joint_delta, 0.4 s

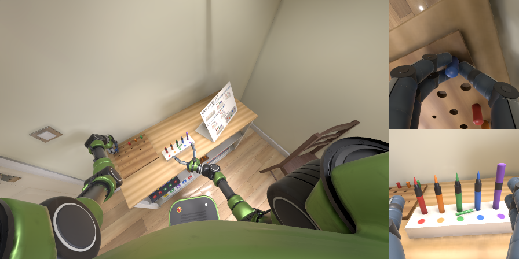R joints -17 -16 80 110 -56 -33, 457 10 132, 89 46 0, 46 -89 0, 126, tips 0 -75 145, 12 74 147, -12 74 147. L joints 33 29 49 26 -50 132, 587 511 36, -8 1 -100, 100 -5 -8, 6, tips 0 13 146, 12 -11 147, -12 -9 147. Torso joints 747. Base. Camera 102 -9 940, 54 -8 -84, -15 -99 0

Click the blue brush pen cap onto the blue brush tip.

Rt500500500m500500500 L500495515496490506494t500482490i500516493m500513493 B500500500
